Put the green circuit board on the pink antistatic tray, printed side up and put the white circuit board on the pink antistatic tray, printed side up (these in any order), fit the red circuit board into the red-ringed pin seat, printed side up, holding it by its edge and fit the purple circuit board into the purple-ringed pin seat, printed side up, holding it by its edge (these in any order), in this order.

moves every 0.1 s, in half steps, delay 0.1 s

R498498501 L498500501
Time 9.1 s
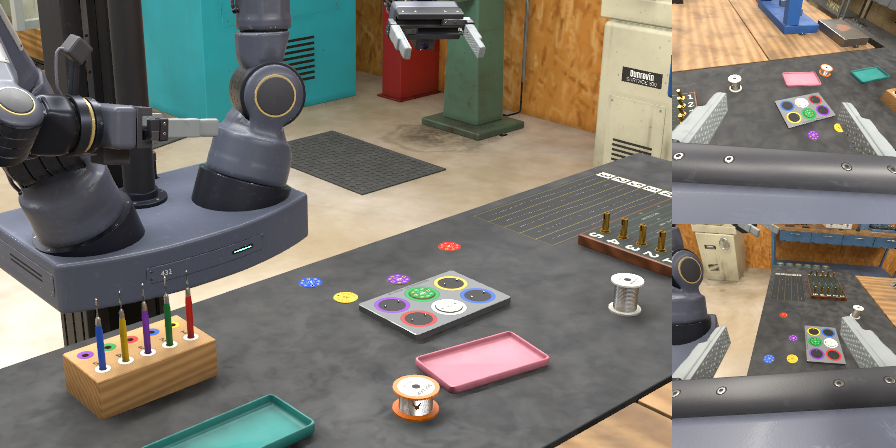C522 R456593562574519565567486427110e376539579 L543593657522530407403495475110e470530691

L500500500
L505502497
L516508488
L526514477500498500500
L533520466
L537526454502496499500
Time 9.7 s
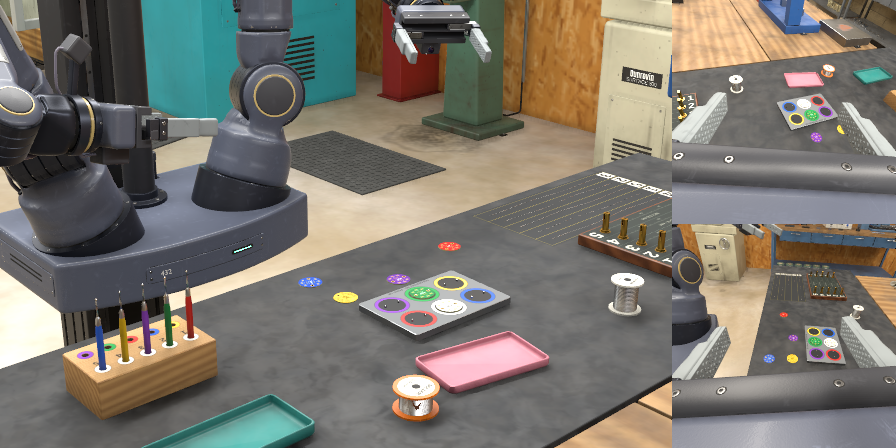C522 R456593562574519565567486427110e376539579 L546595654522530407403495475110e472530693

L542536439503496501500
L542542427504494502500
L539548415505494504500
L530554404508496505500
L518564391510496508500
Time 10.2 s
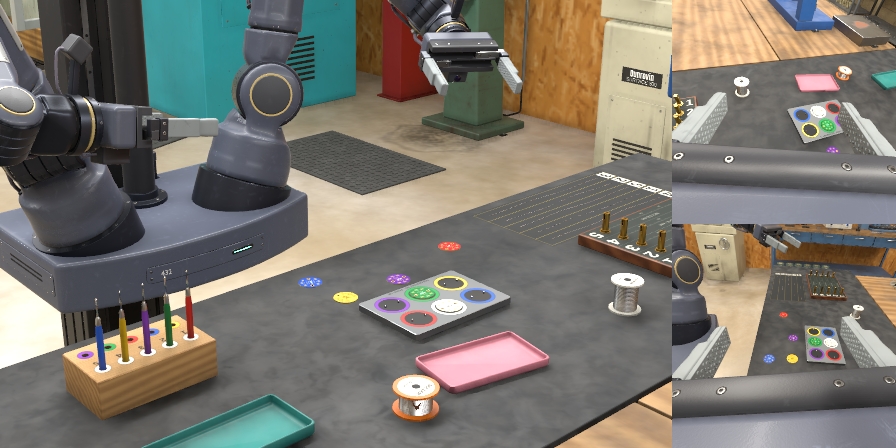C522 R456593562574519565567486427110e376539579 L557604637525533409404494472110e485532697

L502570384513496511500
L481576385518498515500
L465580385524500516500e577524472
L460574400527496514500
L466562422529490513500
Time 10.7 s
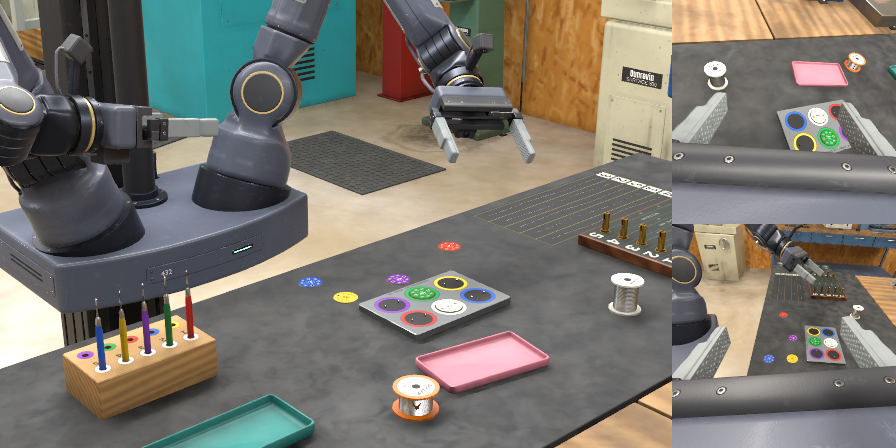C522 R456593562574519565567486427110e376539579 L556623608522547415406488469110e505538696

L473554441531486512500
L472548454532484511500
L464544461532486511500
L458538469531488509500
R499500503 L454534479530490507500
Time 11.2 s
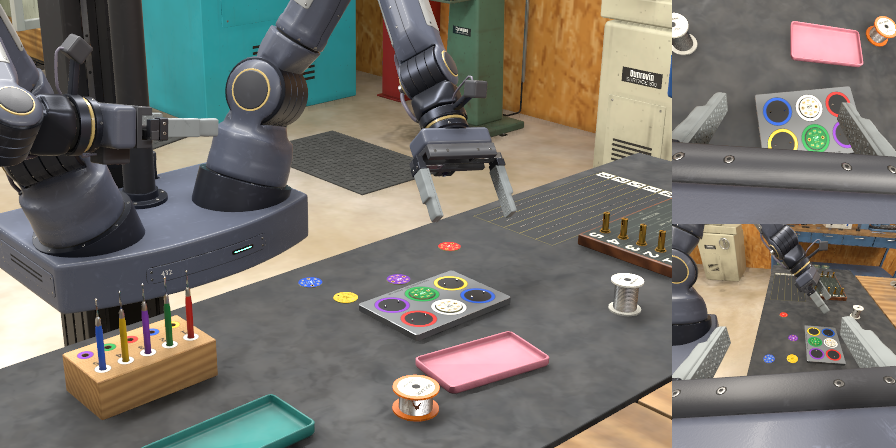C522 R456593562574519565567486427110e376539579 L548637592524571433411489456110e516542686

L452528483529490506500
L453524491526492505500
L456520497524494504500
L461516501521496504500
L469510503516496504500
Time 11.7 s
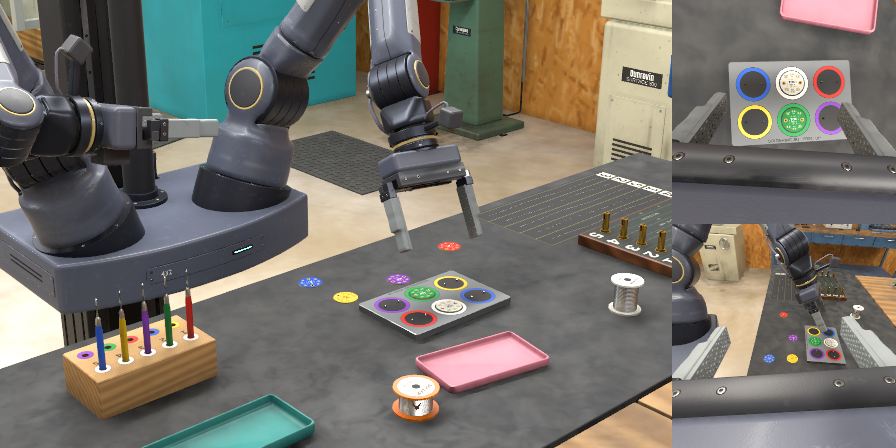C522 R456593562574519565567486427110e376539579 L536645588524586455415496447110e520545675

L476506503511498503500
L485502502507500500500
L492500502
hold
hold
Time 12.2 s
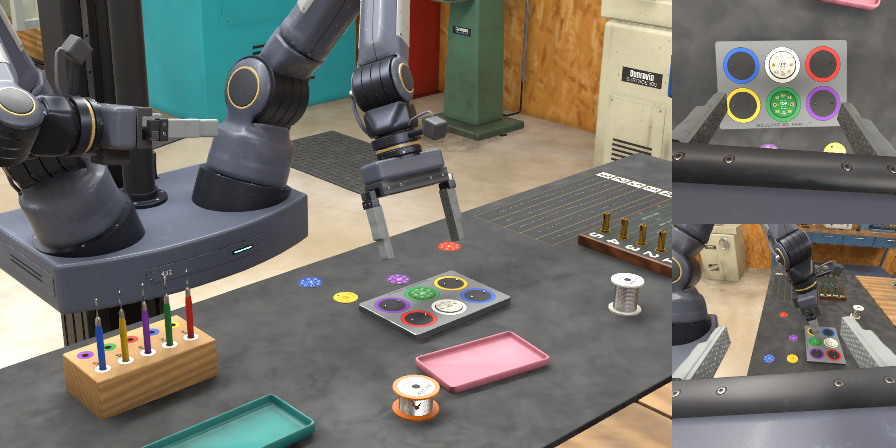C522 R456593562574519565567486427110e376539579 L531646588524590464416500446110e521546671

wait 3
L499498503
hold
hold
L500514500500500500475
L502530496500498500460
L503548493500500500460
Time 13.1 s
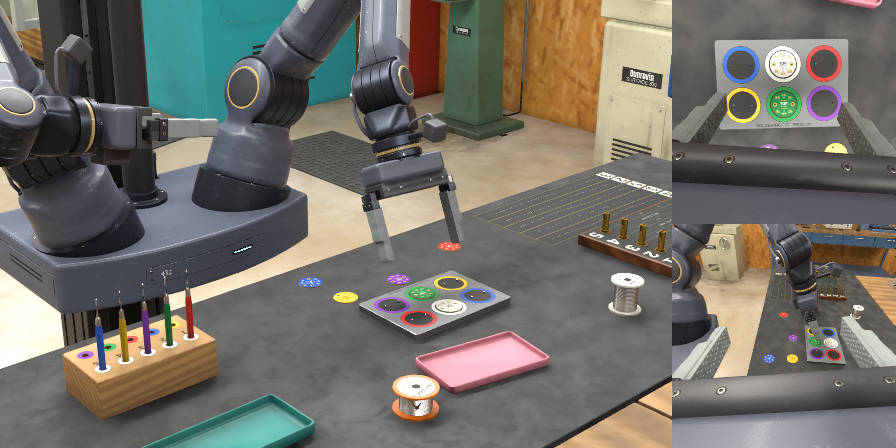C522 R456593562574519565567486427110e376539579 L531648588524590464416500445110e521546671

L505554492500500500460
L501548495500500500460
L499534498500500500465
L498518501
hold
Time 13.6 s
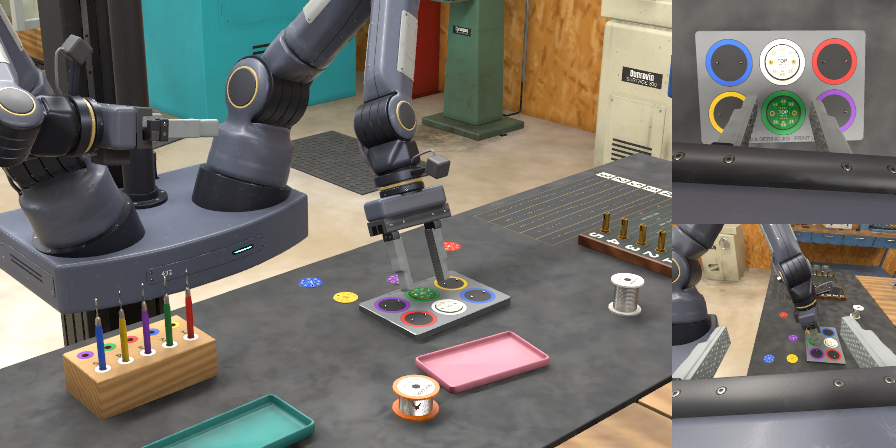C522 R456593562574519565567486427110e376539579 L532660586524590464416500445045e525551662

hold
hold
L499504503
L499508503
L498510501
L498508501
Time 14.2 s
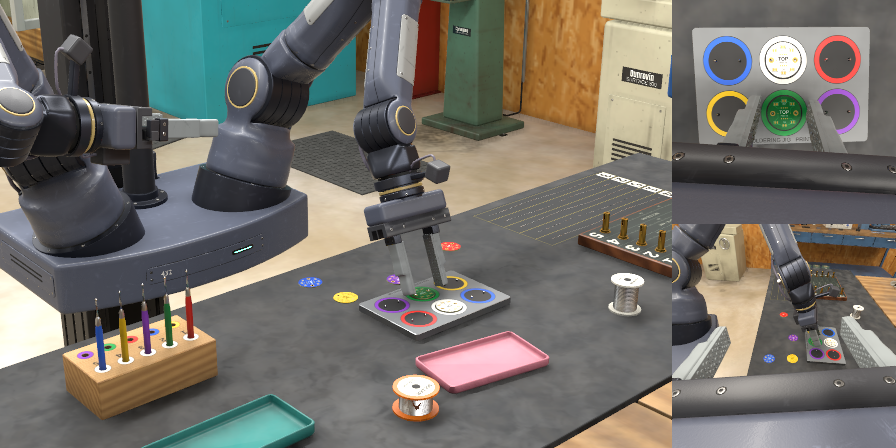C522 R456593562574519565567486427110e376539579 L532661586524590464416500445045e525551661

hold
hold
hold
L499502503500500500473
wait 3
L501502502
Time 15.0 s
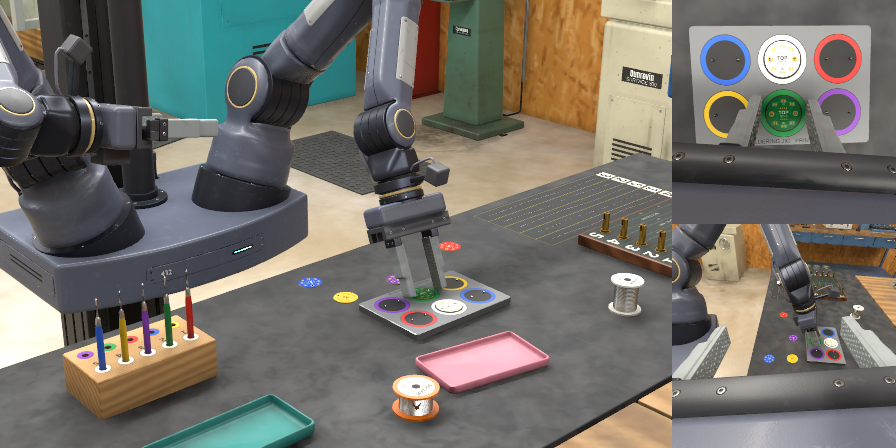C522 R456593562574519565567486427110e376539579 L532662586524590464416500445036e526552660

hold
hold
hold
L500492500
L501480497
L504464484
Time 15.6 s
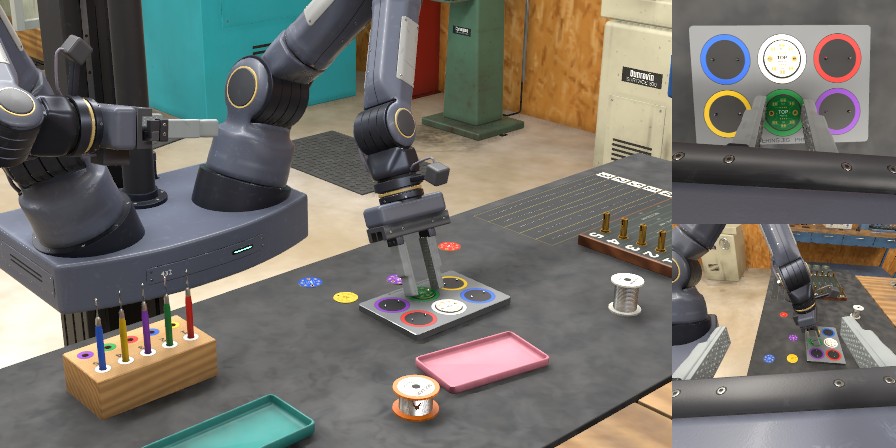C522 R456593562574519565567486427110e376539579 L532661586523590464416500445034e526552661

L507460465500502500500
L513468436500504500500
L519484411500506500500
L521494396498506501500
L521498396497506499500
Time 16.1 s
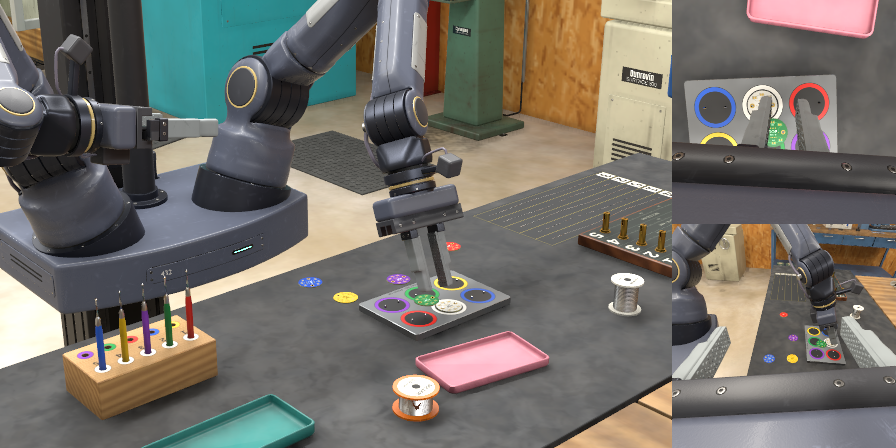C522 R456593562574519565567486427110e376539579 L535655571522591464415500448018e527554657

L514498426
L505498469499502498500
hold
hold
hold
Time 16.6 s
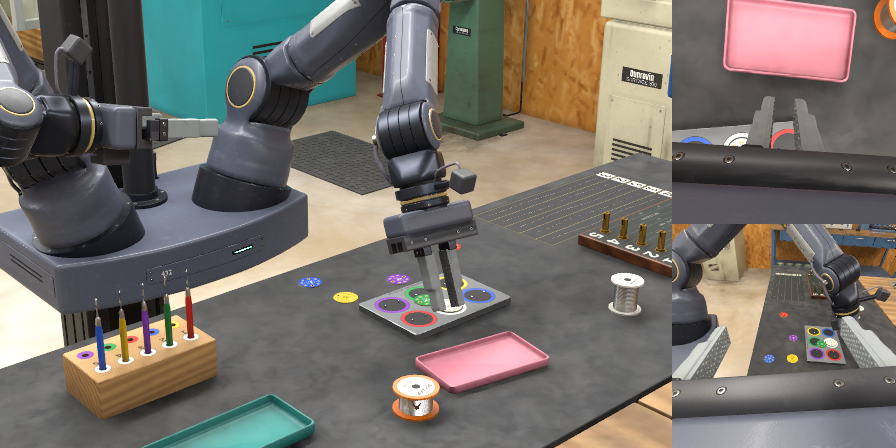C522 R456593562574519565567486427110e376539579 L537654558522590463413500450018e530561648

L496500516500500500506
L493502535500498500518
L489502558500496500500
L486504574500496500521
L485510579500496500500
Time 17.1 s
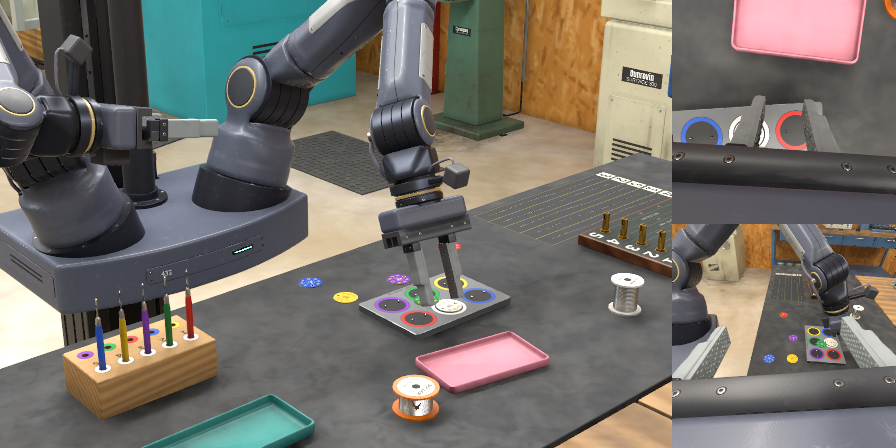C522 R456593562574519565567486427110e376539579 L536655567522590463414500449043e529558651

L485518572500496500500
L488522554500496500500
L493520535
L496510516
hold
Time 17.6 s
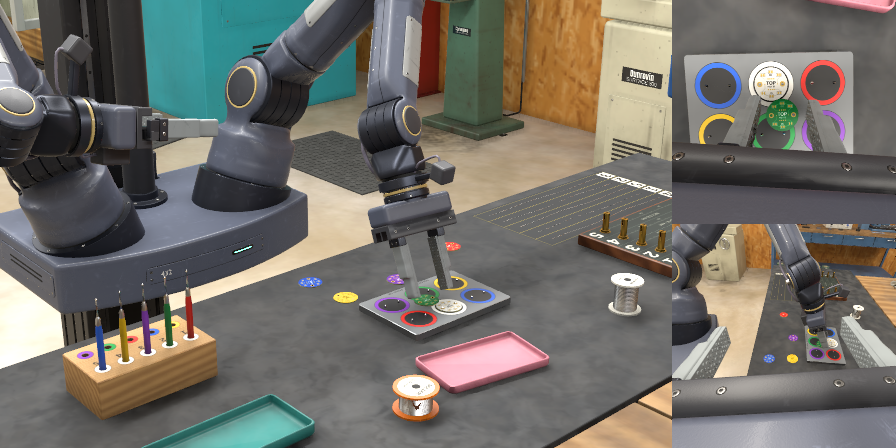C522 R456593562574519565567486427110e376539579 L533660580523590463416500446044e526553658

L499500503
hold
hold
L498504501
L498510501500498500500
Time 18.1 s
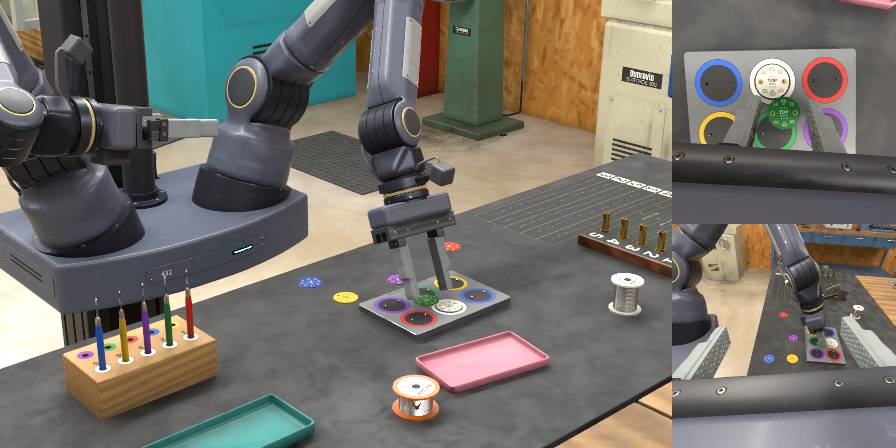C522 R456593562574519565567486427110e376539579 L533660581523590464416500446044e526553658

L498512501
L498510501
hold
L499502503
hold
L499502503500500500474
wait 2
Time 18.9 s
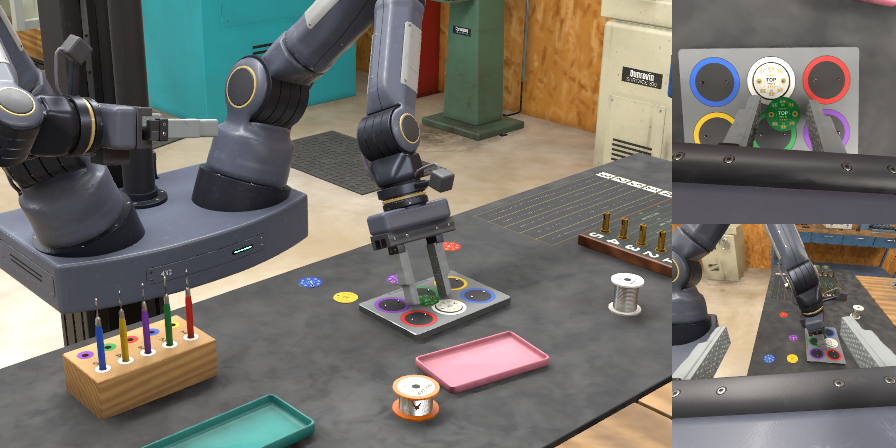C522 R456593562574519565567486427110e376539579 L533662580524590464416500445044e526554657

hold
hold
hold
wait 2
L499492503
L501480497
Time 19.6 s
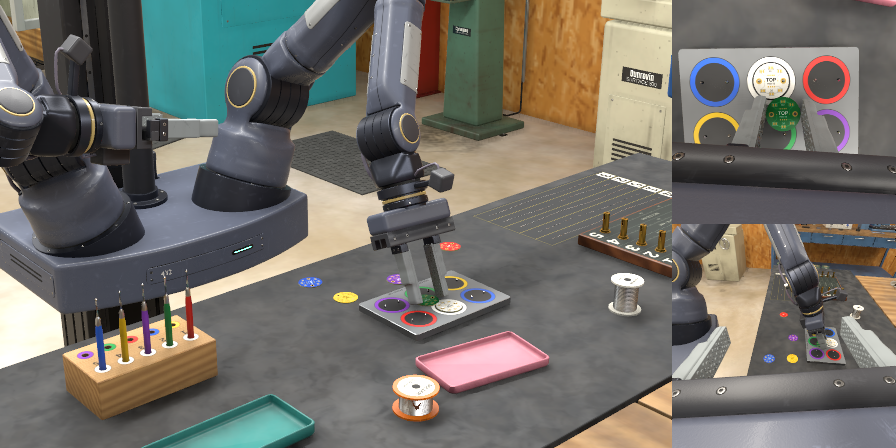C522 R456593562574519565567486427110e376539579 L533662580524590463416500446034e526554657

L505464478500502500500
L510458454500504500500
L514470423500506500500
L520486399500508500500
L522498386499510498500
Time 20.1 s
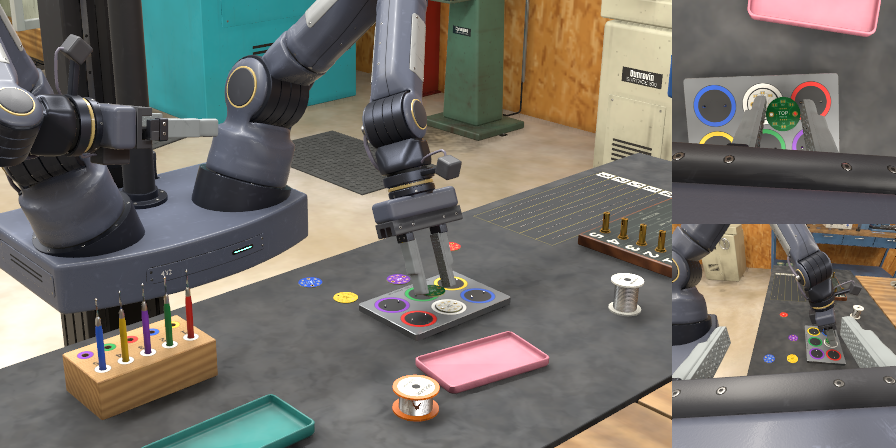C522 R456593562574519565567486427110e376539579 L535655571523590463415500448034e527555655

L523500388497510499500
L520504391497508499500
L521510400497508499500
L516518422499506498500
L509524450
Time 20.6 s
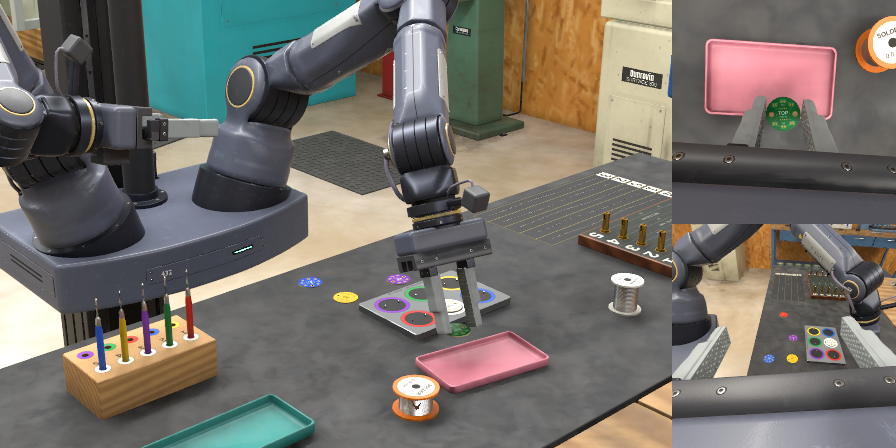C522 R456593562574519565567486427110e376539579 L540656543519590462411500454034e531571637

L504516479
hold
hold
hold
L501512502
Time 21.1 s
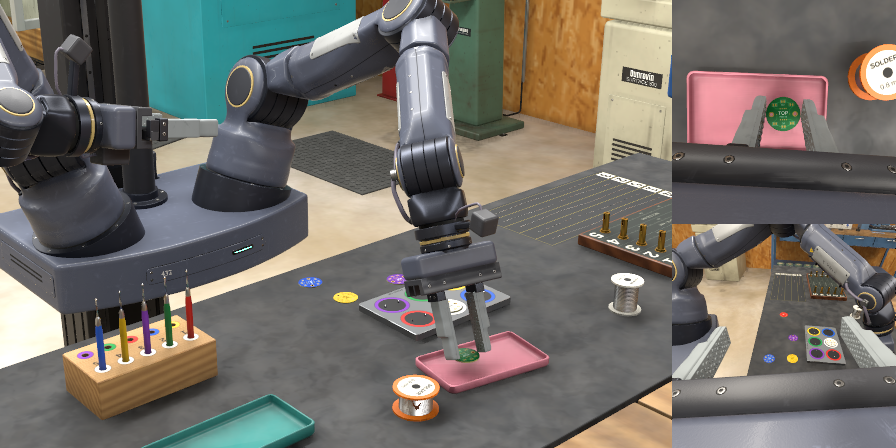C522 R456593562574519565567486427110e376539579 L541660536519590461410500456034e530577632

L501524502
L499524503
L499512503500502500510
L499502503500502500509
hold
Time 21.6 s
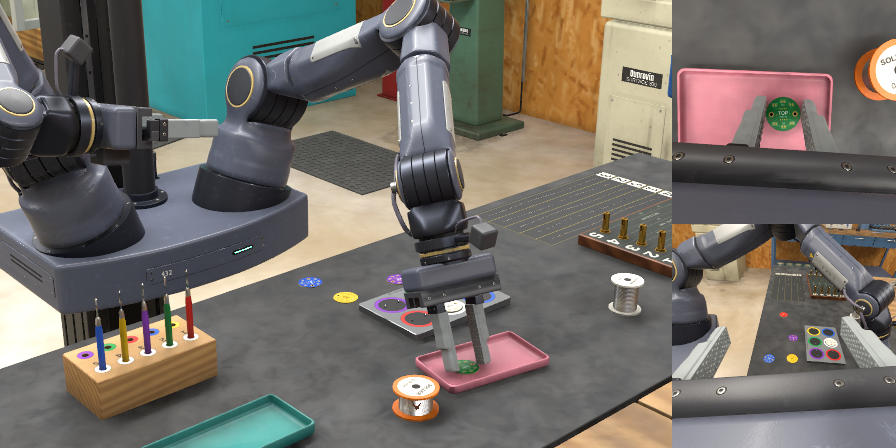C522 R456593562574519565567486427110e376539579 L541664536519590461410500456034e531579631

hold
hold
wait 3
L499488505
L499474514
L499460533
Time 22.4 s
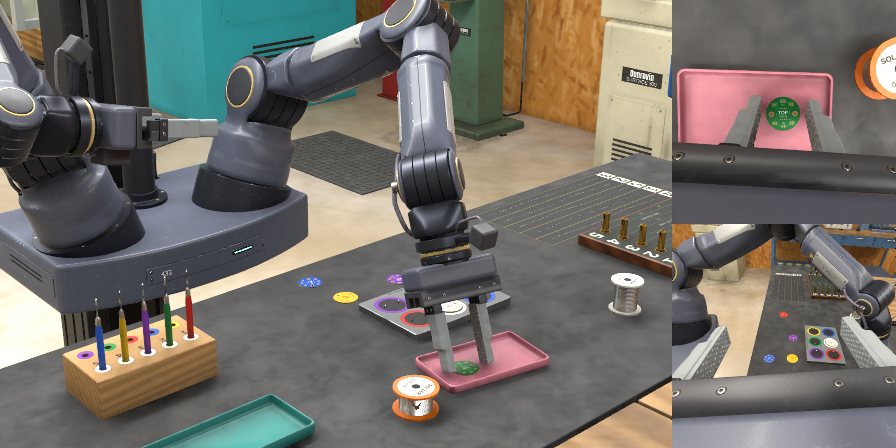C522 R456593562574519565567486427110e376539579 L541663536519590461410500456043e531578631

L498456555500502500500
L496466578500504500500
L495482592500506500500
L496494601500506500500
L496500601500506500500
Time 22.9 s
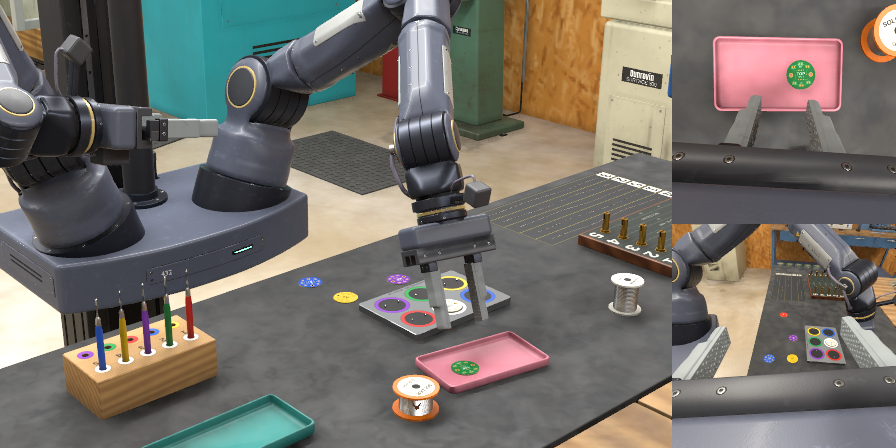C522 R456593562574519565567486427110e376539579 L541655551518590460409500459043e533567645

L494510597
L495518588500504500500
L496524563
L499524540
L497514518
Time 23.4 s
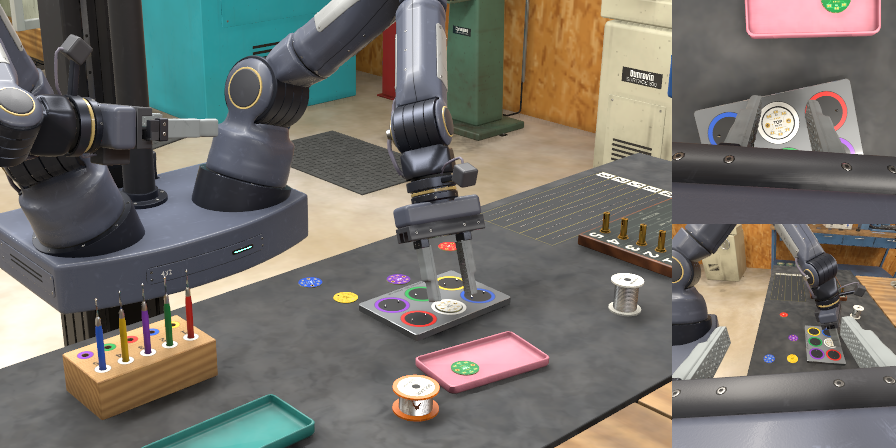C522 R456593562574519565567486427110e376539579 L540658573517590459407500462043e533559660

hold
hold
hold
L499504503
L498508501
L498510501
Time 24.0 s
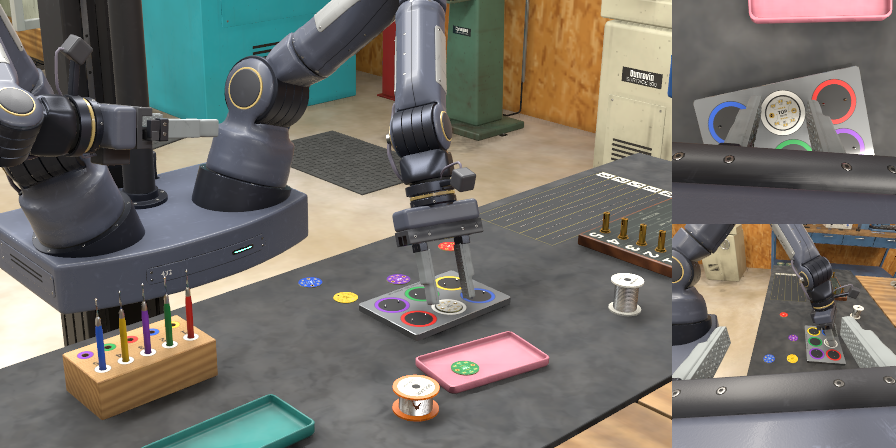C522 R456593562574519565567486427110e376539579 L540660576517590459407500462043e533559661

L498508501500502500500
L499504503
hold
hold
L499502503500500500475
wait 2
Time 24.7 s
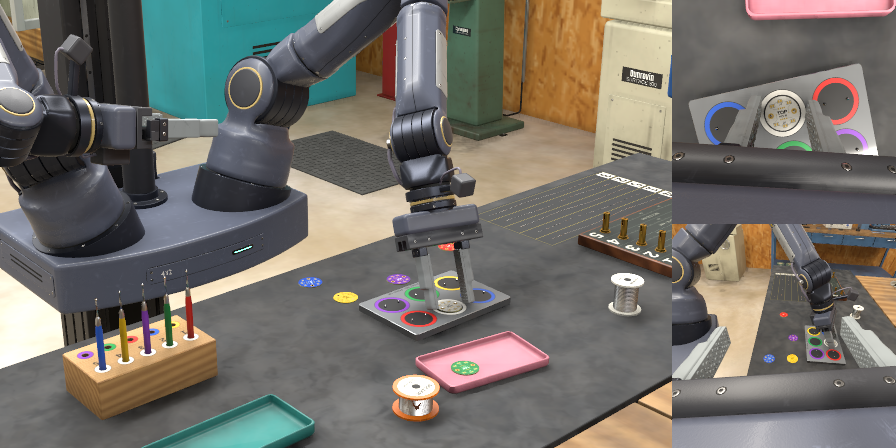C522 R456593562574519565567486427110e376539579 L540662575516590459407500463043e533559660

hold
hold
hold
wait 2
L498492501
L500482500
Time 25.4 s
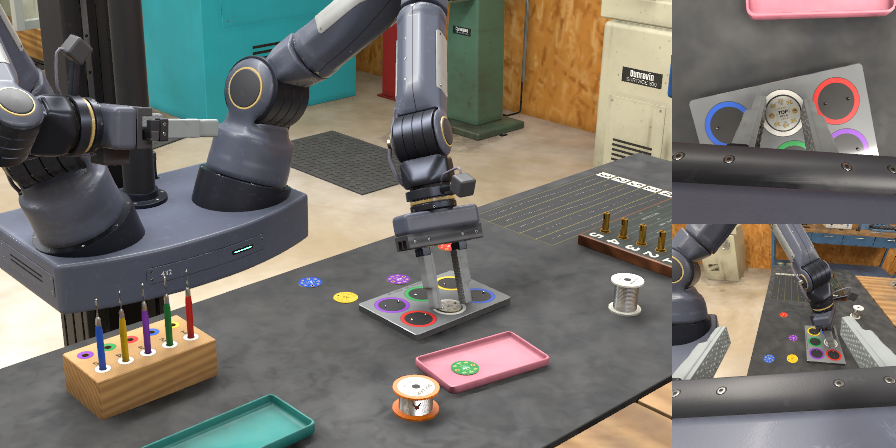C522 R456593562574519565567486427110e376539579 L540662576516590459407500463034e533559660

L504470488500498500500
L512466474500496500500
L522472447500494500500
L531484427500492500500
L535494415500490500500
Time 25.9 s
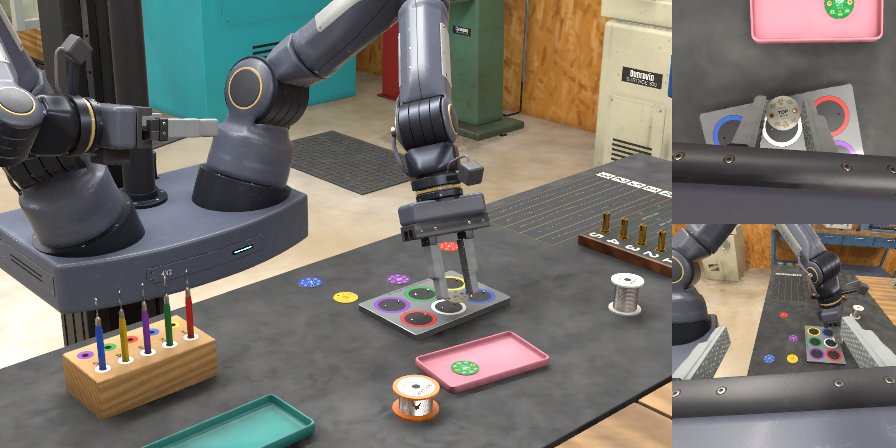C522 R456593562574519565567486427110e376539579 L542656570517590460408500461034e533560659

L536498413499488498500
L535504415499490498500
L531510425499490498500
L524518443
L514518466
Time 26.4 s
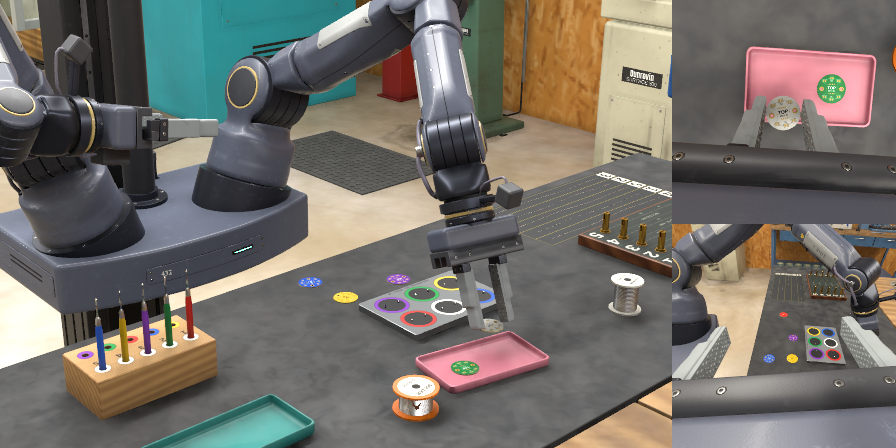C522 R456593562574519565567486427110e376539579 L551657548520590462412500453034e535572642

L506512487
hold
L501498502
hold
L499502503
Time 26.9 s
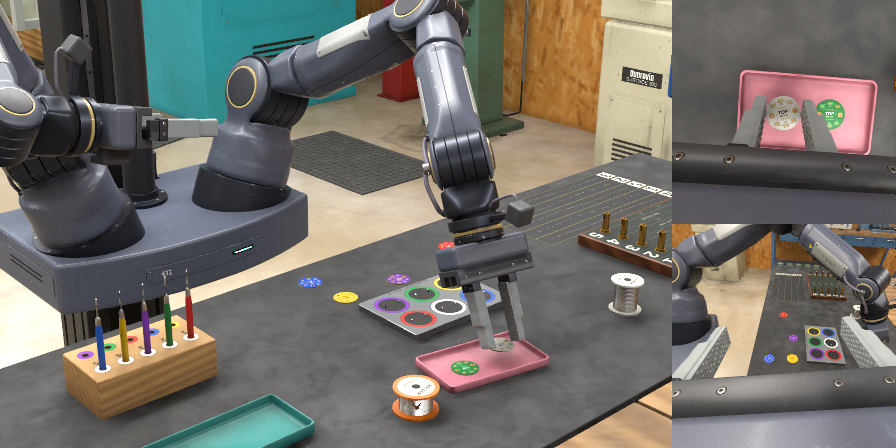C522 R456593562574519565567486427110e376539579 L553659543522590462412500452034e535576638

L499514503
L499524503
L499522503
L498512501498498501510
L498502501498498501509
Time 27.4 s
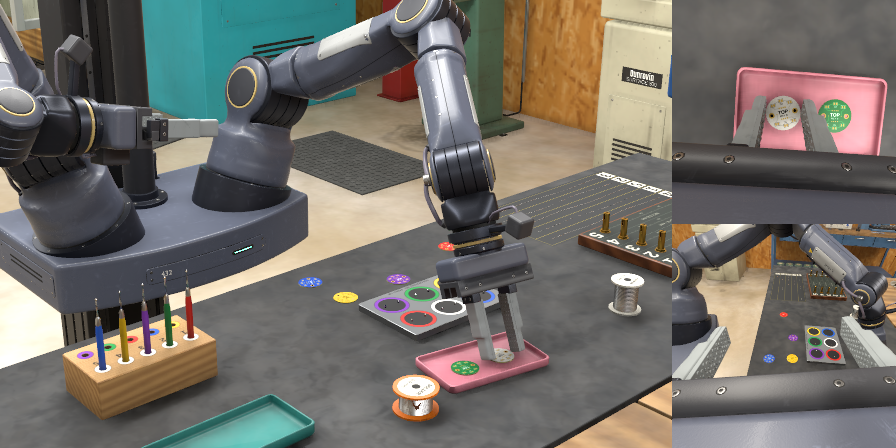C522 R456593562574519565567486427110e376539579 L553664543521590462412500452034e535578637

L499500503500500500500
L499498503
hold
hold
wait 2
L497486507
